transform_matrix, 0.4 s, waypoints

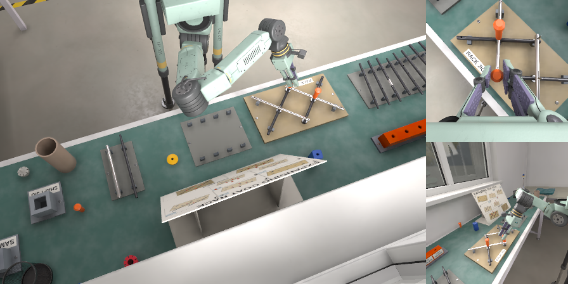R 494 321 96, 34 41 -84, 76 -64 0, 23. Base. Camera 1085 -210 1094, -39 14 -91, 29 96 2
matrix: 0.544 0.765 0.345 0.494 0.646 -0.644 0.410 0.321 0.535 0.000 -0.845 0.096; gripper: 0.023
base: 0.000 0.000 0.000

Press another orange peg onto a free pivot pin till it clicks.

matrix: 0.548 0.766 0.336 0.495 0.651 -0.643 0.403 0.322 0.525 -0.002 -0.851 0.080; gripper: 0.000
